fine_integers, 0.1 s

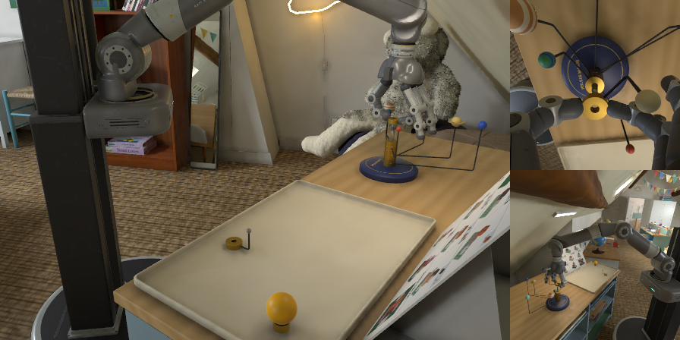R 761 -89 869, 0 1 -100, 57 -82 -1, 27, tips 0 -26 157, 30 94 176, 0 24 159, -30 95 176. Base. Camera 238 -1188 1207, 12 92 -38, 99 -13 0
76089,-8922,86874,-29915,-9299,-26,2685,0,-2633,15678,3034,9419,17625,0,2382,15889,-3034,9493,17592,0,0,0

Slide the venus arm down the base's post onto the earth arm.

76102,-8871,86602,-29918,-9283,-47,1190,0,-1511,15207,3034,9400,17632,0,517,15027,-3034,9577,17579,9,-1,3
